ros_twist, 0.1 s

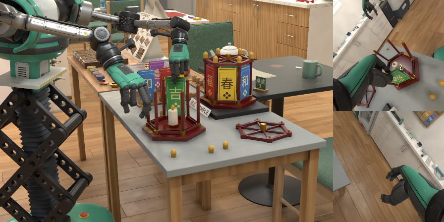R 512 -461 986, 2 -1 -100, 87 -50 2, 50, tips 15 14 124, 24 79 125, 6 80 125, -10 40 66, -22 39 59. L 539 50 940, 0 0 -100, -7 100 0, 0, tips 15 -39 124, 16 -54 125, 6 -45 63, -10 -42 57, -22 -41 51. Base. Camera 830 -1666 1398, -18 93 -32, 98 18 -3

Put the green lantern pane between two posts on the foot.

right_twist: {linear: {x: 0.000, y: 0.000, z: 0.000}, angular: {x: 0.00, y: 0.00, z: 0.00}}
right_gripper: {position: 0.051}
right_thumb: {thumb_x: 0.000, thumb_y: 0.000, thumb_z: 0.000}
right_index: {index_x: 0.000, index_y: 0.000, index_z: 0.000}
right_middle: {middle_x: 0.000, middle_y: 0.000, middle_z: 0.000}
right_ring: {ring_x: 0.000, ring_y: 0.000, ring_z: 0.000}
right_little: {little_x: 0.000, little_y: 0.000, little_z: 0.000}
left_twist: {linear: {x: 0.001, y: 0.000, z: -0.014}, angular: {x: 0.00, y: 0.00, z: 0.00}}
left_gripper: {position: 0.000}
left_thumb: {thumb_x: 0.000, thumb_y: 0.000, thumb_z: 0.000}
left_index: {index_x: -0.001, index_y: -0.010, index_z: 0.008}
left_middle: {middle_x: 0.000, middle_y: 0.000, middle_z: 0.000}
left_ring: {ring_x: 0.000, ring_y: 0.000, ring_z: 0.000}
left_little: {little_x: 0.000, little_y: 0.000, little_z: 0.000}
cmd_vel: {linear: {x: 0.000, y: 0.000}, angular: {z: 0.00}}
